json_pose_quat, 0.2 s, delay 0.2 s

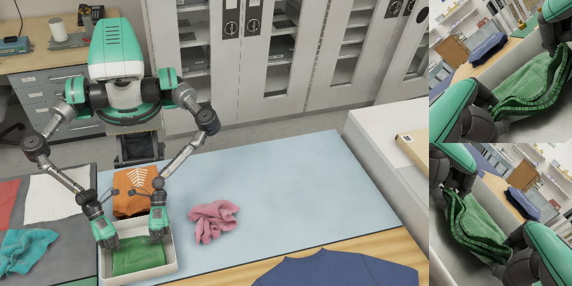R 711 -78 846, 29 11 -95, 84 44 30, 1, tips 18 37 123, 16 60 124, 7 45 63, -10 43 56, -22 42 51. L 703 70 836, 29 -8 -95, -95 8 -30, 0, tips 16 -38 123, 16 -60 125, 6 -45 63, -10 -43 56, -22 -42 51. Base. Camera 1426 185 2077, -69 12 -71, 17 98 -1
{"right": {"position": [0.711, -0.078, 0.846], "rotation": [0.096, 0.514, 0.844, 0.122], "gripper": 0.001, "thumb": [0.018, 0.037, 0.123], "index": [0.016, 0.060, 0.124], "middle": [0.007, 0.045, 0.063], "ring": [-0.010, 0.043, 0.056], "little": [-0.022, 0.042, 0.051]}, "left": {"position": [0.703, 0.070, 0.836], "rotation": [0.082, -0.667, 0.729, -0.129], "gripper": 0.000, "thumb": [0.016, -0.038, 0.123], "index": [0.016, -0.060, 0.125], "middle": [0.006, -0.045, 0.063], "ring": [-0.010, -0.043, 0.056], "little": [-0.022, -0.042, 0.051]}, "base": [0.000, 0.000, 0.000]}

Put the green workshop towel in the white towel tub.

{"right": {"position": [0.710, -0.078, 0.845], "rotation": [0.091, 0.514, 0.845, 0.117], "gripper": 0.000, "thumb": [0.017, 0.049, 0.119], "index": [0.018, 0.046, 0.119], "middle": [0.007, 0.044, 0.063], "little": [-0.021, 0.042, 0.051]}, "left": {"position": [0.702, 0.071, 0.835], "rotation": [0.082, -0.668, 0.729, -0.128], "thumb": [0.016, -0.051, 0.119], "index": [0.018, -0.045, 0.119], "ring": [-0.010, -0.044, 0.056], "little": [-0.021, -0.042, 0.051]}}
